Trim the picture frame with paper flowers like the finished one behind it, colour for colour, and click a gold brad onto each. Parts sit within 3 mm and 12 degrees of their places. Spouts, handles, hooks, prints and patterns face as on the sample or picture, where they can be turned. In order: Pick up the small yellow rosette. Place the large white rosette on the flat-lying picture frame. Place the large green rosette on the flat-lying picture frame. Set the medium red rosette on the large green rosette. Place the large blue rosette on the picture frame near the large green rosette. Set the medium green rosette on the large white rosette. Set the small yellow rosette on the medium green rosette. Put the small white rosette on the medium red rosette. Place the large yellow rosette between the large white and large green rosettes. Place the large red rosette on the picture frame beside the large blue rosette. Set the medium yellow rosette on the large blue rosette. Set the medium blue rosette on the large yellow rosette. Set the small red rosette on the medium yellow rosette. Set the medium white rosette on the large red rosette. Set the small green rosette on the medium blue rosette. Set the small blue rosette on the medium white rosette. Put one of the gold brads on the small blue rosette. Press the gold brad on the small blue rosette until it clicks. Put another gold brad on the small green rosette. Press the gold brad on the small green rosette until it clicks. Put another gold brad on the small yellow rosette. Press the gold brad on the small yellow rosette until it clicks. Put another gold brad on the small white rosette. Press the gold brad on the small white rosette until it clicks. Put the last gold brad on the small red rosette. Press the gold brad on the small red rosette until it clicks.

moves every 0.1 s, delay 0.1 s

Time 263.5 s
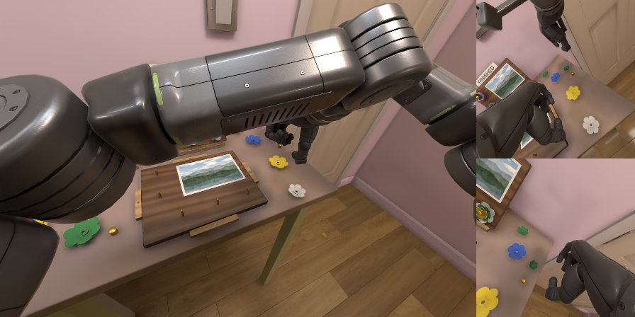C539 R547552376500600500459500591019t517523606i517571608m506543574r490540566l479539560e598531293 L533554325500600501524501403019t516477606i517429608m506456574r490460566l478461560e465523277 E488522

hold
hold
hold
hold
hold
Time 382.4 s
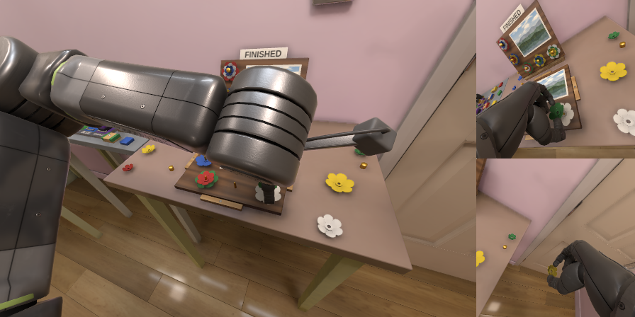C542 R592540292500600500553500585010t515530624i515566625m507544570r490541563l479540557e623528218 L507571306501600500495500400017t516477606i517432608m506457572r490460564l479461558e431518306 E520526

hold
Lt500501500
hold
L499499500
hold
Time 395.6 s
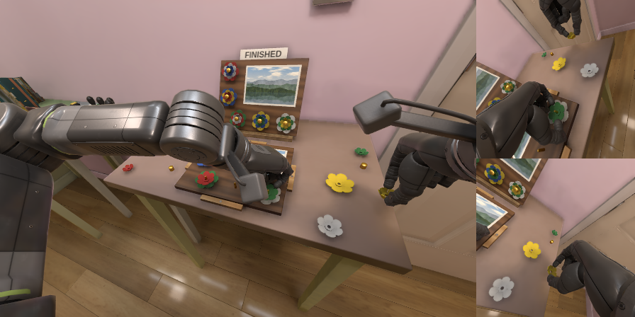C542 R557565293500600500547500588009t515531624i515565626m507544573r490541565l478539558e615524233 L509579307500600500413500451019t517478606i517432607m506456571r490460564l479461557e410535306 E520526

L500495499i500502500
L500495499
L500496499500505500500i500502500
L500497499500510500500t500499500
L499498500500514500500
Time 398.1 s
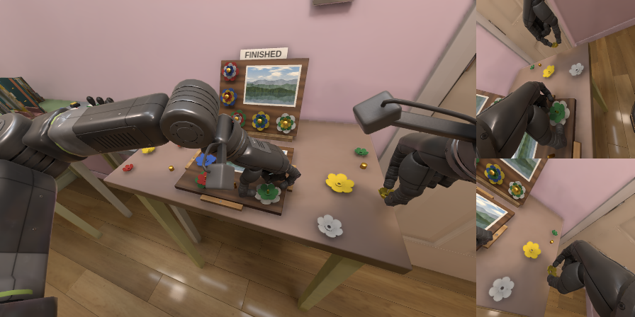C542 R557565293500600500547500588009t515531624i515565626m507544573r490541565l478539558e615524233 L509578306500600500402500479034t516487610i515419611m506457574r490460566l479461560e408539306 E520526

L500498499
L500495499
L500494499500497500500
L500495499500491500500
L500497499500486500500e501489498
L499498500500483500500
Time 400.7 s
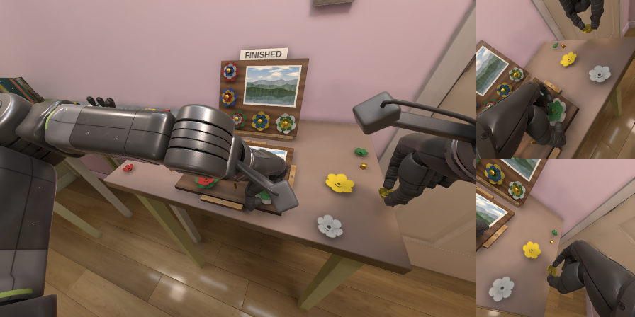C542 R557565293500600500547500588009t515531624i515565626m507544573r490541565l478539558e615524233 L509580306500600500429500429029t515483608i516422609m506456571r490460563l478461557e414531307 E520526

L499499500500493500500
L499499499500495500500
Lt500501500m500500501r500500501
Lt500502501i500499501m500500503r500500502l500500501
L500499499t500503502i500498502m500500504r500501503l501501503
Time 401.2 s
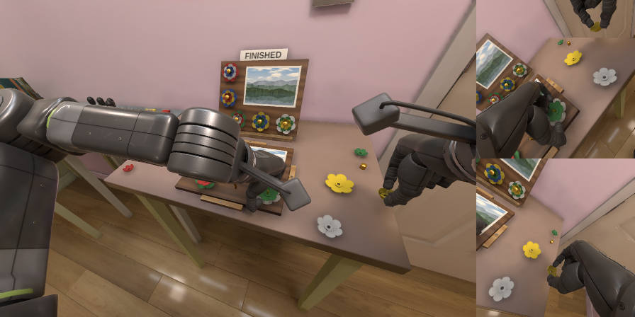C542 R557566293500600500547500588009t515531624i515565626m507544573r490541565l478539558e615524234 L509581306500600500434500425030t516484608i516422609m506456571r490459563l478460557e415530307 E520526

Lr500500502
L500498499r500500502
L500497499r500500501
L500493499
L500489499
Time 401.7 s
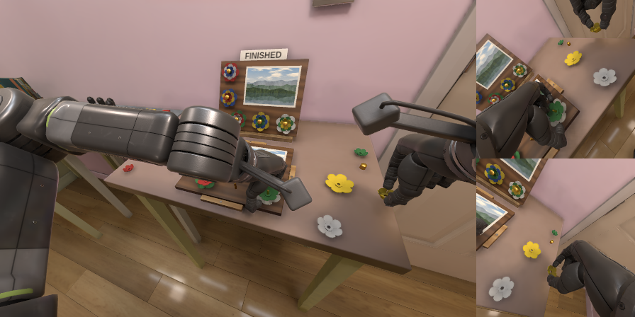C542 R557566293500600500547500588009t515531624i515565626m507544573r490541565l478539558e615524234 L509580306500600500434500425033t516487610i516420611m506456574r490460566l479461559e416530307 E520526

L499486499
L499486499
L500490500
L500495499
hold
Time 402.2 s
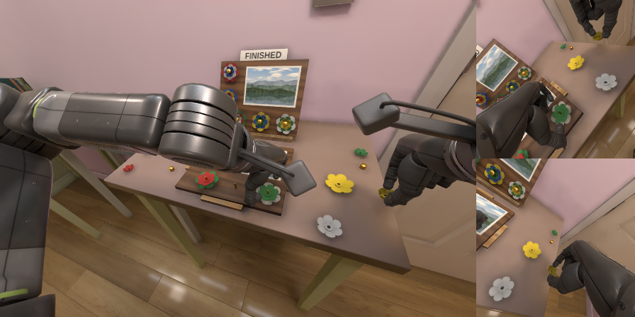C542 R557566293500600500547500588009t515531624i515565626m507544573r490541565l478539558e615524234 L509575306500600500434500425033t516487610i516420611m506456574r490460566l479461559e415528307 E520526

hold
hold
L499496500
L497492501
L489490505500498500500
R499499500 L479489509500497500500
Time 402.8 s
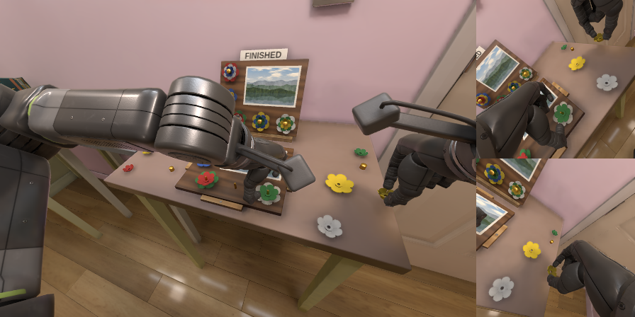C542 R557566293500600500547500588009t515531624i515565626m507544573r490541565l478539558e615524234 L507572307500600500435500424033t516487610i516420611m506456574r490460566l479461559e413528306 E520526

R495499500 L469487514500496500500e470504486
R490499501 L461486518500495500500e465507482
R482499503 L457485521500495500500e462510479
R474500506e481490520 L454484522500494500500
R464500509 L454483522500494501500
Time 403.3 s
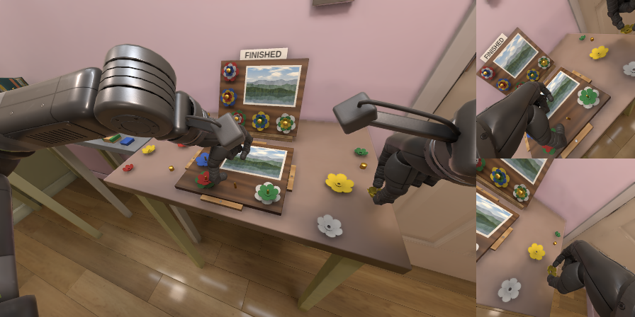C542 R550566295500600500547500588009t515531624i515565626m507544573r490541565l478539558e610521239 L488565317501600500442500419033t516487610i516420611m506456574r490460566l479461559e395532296 E520526

R456500510500501500500 L454483521500494501500
R451500511 L454483522500494500500
R449501512500501501500 L455484521500494500500
R450501512 L457484520501495501500e482509482
R453501510 L460485519501495501500e485505483
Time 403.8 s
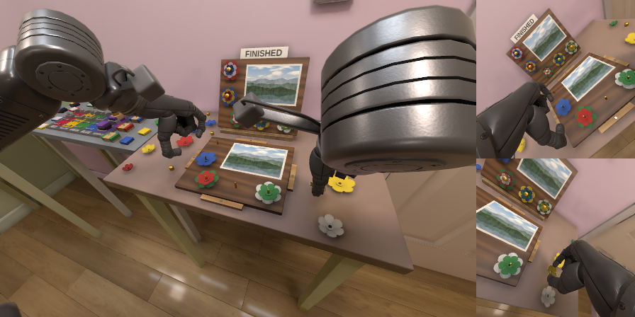C542 R526566301500600500548500587009t515531624i515565626m507544573r490541565l478539558e590516256 L464557329500600500450500413033t516487610i516420611m506456574r490460566l479461559e382538285 E520526

R461500508500501500500 L467487516500496500500e489506488
R469500506 L474489512500496500500
R480500504 L483493508
R489499502 L490494505
R496498500
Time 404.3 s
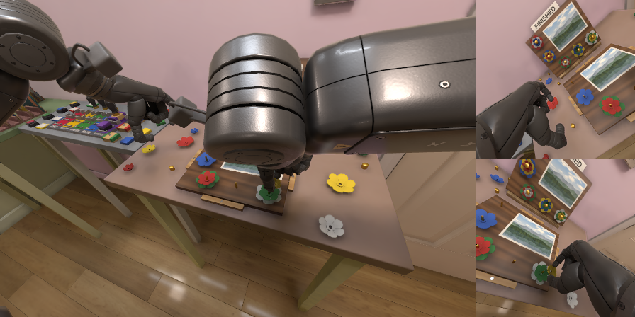C542 R512567305500600499549501587009t515531624i515565626m507544573r490541565l478539558e576515263 L452553335501600500455500411033t516487610i516420611m506456574r490460566l479461559e379541281 E520526

L499498499
R500499499
hold
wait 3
R502499499 L502498498
hold
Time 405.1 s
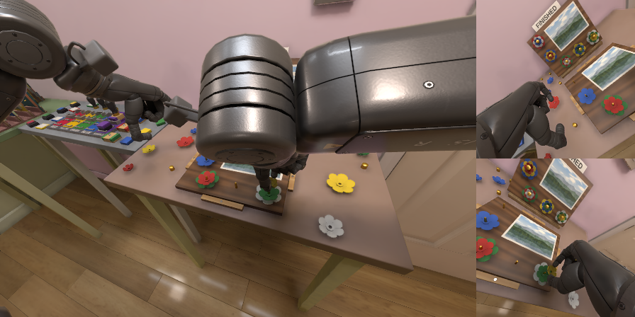C542 R511567305500600500549500587009t515531624i515565626m507544573r490541565l478539558e575515263 L452553335500600500455500411033t516487610i516420611m506456574r490460566l479461559e379541281 E520526

hold
hold
R498501498503499499500
R496504498504498498500
R496507498504498498500 L501499499500499500500
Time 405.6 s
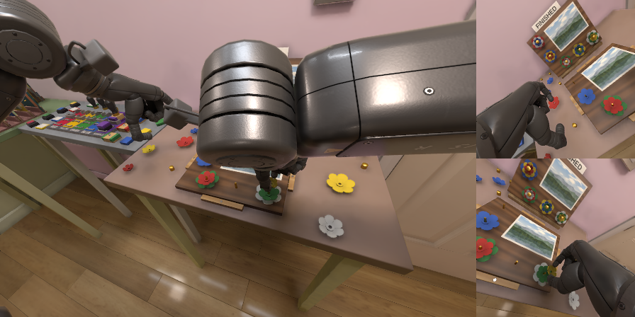C542 R510568305501600503548497588009t515531624i515565626m507544573r490541565l478539558e575514263 L452553335500600500455500411033t516487610i516420611m506456574r490460566l479461559e379541281 E520526

R497508498504499499500
R499507499502499499500
R502505499
R503503500500500500500 L500498498
R503502500
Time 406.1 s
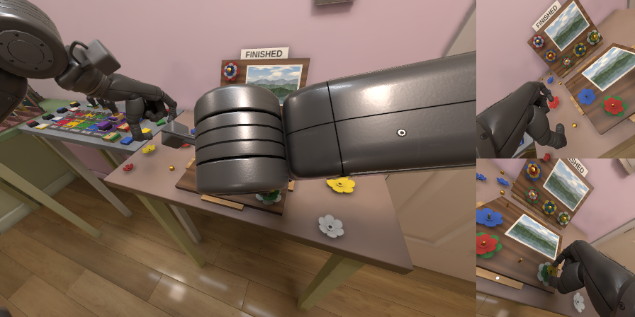C542 R510571305503600506547494588009t515531624i515565626m507544573r490541565l478539558e574515264 L452553335500600500456500410033t516487610i516420611m506456574r490460566l479461559e379541282 E520526

R502501499
R501501499
R500502499
R500502499 L501499499
hold
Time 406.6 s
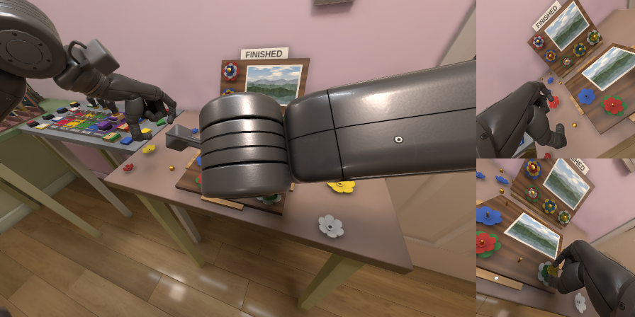C542 R510573305503600506547494588009t515531624i515565626m507544573r490541565l478539558e574516264 L452553335500600500456500410033t516487610i516420611m506456574r490460566l479461559e379541282 E520526

hold
hold
R501500498
R501501499t500501500
R500501499t500499500i500500499r500500501
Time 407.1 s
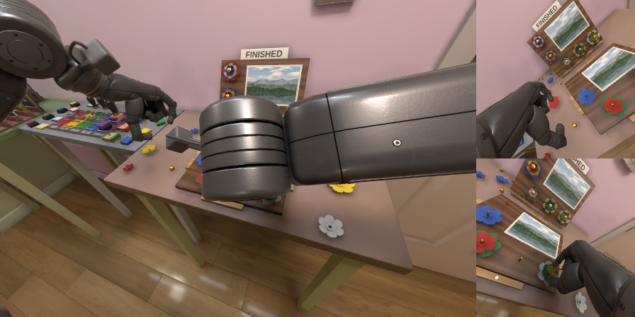C542 R510573305503600506547494588009t515531624i515565626m507544573r490541565l478539558e574516264 L452553335500600500456500410033t516487610i516420611m506456574r490460566l479461559e379541282 E520526

R500500499t500497500i500502500m500500501l501500501
Rt500495500i500503500r500500501
hold
hold
Rt500498500i500502500
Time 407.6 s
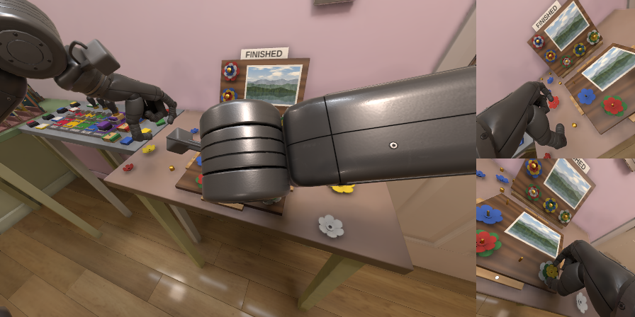C542 R510573305503600506547494588015t515526624i515568625m507544574r490541566l479539559e574517265 L452553335500600500456500410033t516487610i516420611m506456574r490460566l479461559e379541282 E520526

Rt500496500i500504500
Ri500504500
hold
hold
hold
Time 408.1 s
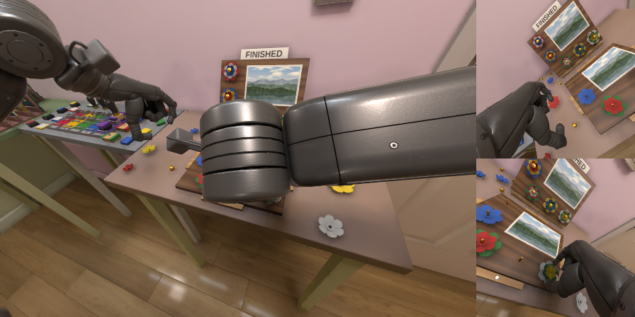C542 R510573305503600506547494588021t515522624i515572625m507544574r490541566l479539559e574517265 L452553335500600500456500410033t516487610i516420611m506456574r490460566l479461559e379541282 E520526

R501498499t500498500i500501500
R501495499
R501492498t500499500
R501490498
R503489498500501500500
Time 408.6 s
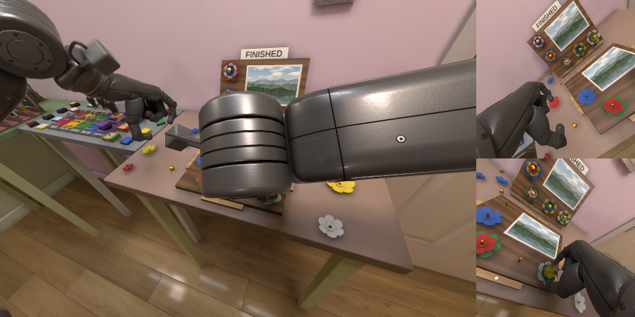C542 R510571305503600506547494588023t515520624i515573625m507544574r490541566l479539559e574515264 L452553335500600500456500410033t516487610i516420611m506456574r490460566l479461559e379541282 E520526

R509485497500503500500
R515480495500504500500
R525477492500506501500e516481480
R534477488500507501500t500497500i500503500e523477472
R543478486500508501500t500492500i500508500e530484471
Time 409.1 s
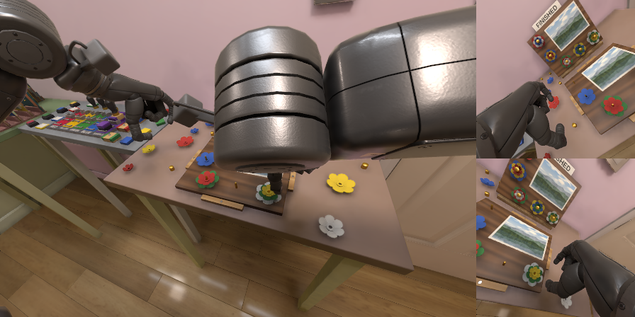C542 R520562302502600506554494584024t515520624i515574625m507544574r490541566l479539559e581508256 L452553335500600500456500410033t516487610i516420611m506456574r490460566l479461559e379541281 E520526

R548481484500508501500t500487500i500513500e536494472
R550485483500509501500t500483500i500516500
R551488481500509500500t500482500i500517500
R551491480499509500500t500482499i500517499
R551493480499509500500t500486499i500513498
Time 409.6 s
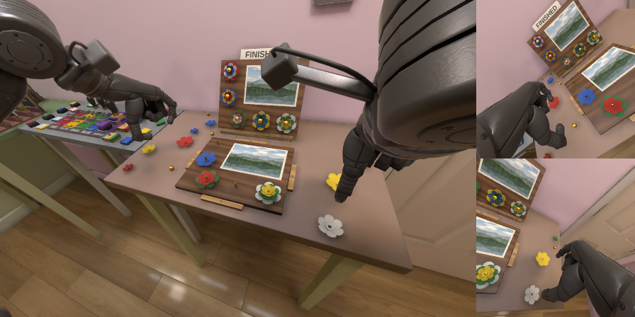C542 R545555294502600505566495575061t514496624i515599625m507544574r490541566l479539559e600508240 L452553335500600500456500410033t516487610i516420611m506456574r490460566l479461559e379541282 E520526

R551496479500509500500
R551498479500509501500t501497499e532512463
R551500478499509501500
R550502477499508500500
R549505476500508500500
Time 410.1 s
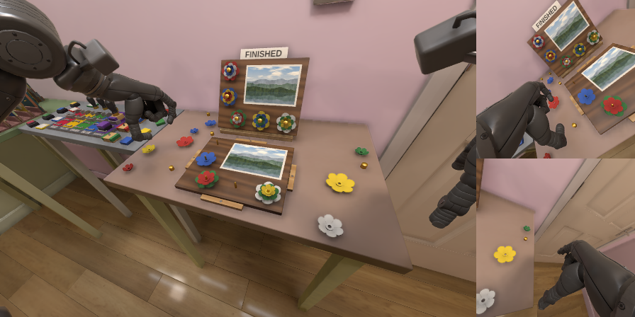C542 R571554283501600504577497563072t515487623i515604624m507544574r490541566l479539559e617516221 L452553335500600500456500410033t516487610i516420611m506456574r490460566l479461559e379541282 E520526

R548507476500509500500
R545509476500509501500e519523462
R540510478500508500500
R532508481500506500500
R525508485499505500500
